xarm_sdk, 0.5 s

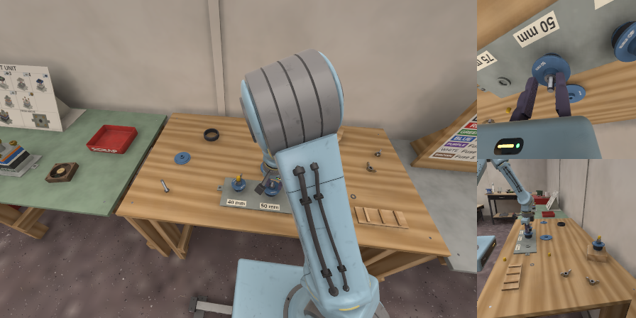R 420 132 69, 0 1 -100, 20 98 1, 30. Base. Camera 17 194 652, 65 8 -76, 12 -99 0
arm.set_servo_cartesian([420.0, 132.3, 68.7, 179.6, -0.3, 168.2])
arm.set_gripper_position(360)
base.move(0.0, 0.0, 0.0)

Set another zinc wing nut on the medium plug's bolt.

arm.set_servo_cartesian([437.1, 95.5, 107.8, 179.6, -0.2, 169.3])
arm.set_gripper_position(402)
base.move(0.0, -0.2, 0.0)
